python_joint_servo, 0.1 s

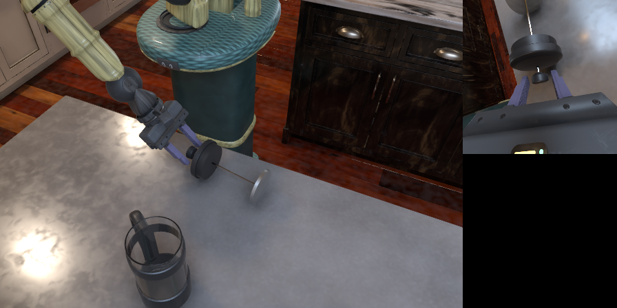R joints 25 60 40 136 19 1 -97, 346 172 968, -16 56 -81, 96 -12 -27, 45. Torso joints 831. Camera 922 560 1658, -63 -31 -71, -43 90 -1
arm.servo_j([0.444, 1.049, 0.699, 2.382, 0.339, 0.020, -1.700])
arm.gripper.move(0.045)
torso.move(0.831)

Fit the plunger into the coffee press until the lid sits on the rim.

arm.servo_j([0.436, 1.062, 0.699, 2.381, 0.338, 0.005, -1.698])
